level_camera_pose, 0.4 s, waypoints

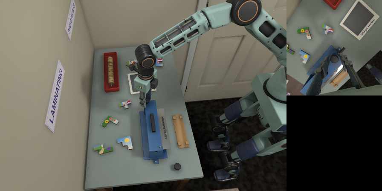R -5 790 535, 0 100 0, 48 0 88, 42. Base. Camera 925, -2 82 58, 100 2 0
R499697384500600500548500588042 B500500500

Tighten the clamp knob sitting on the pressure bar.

R499698384500600500482500598017
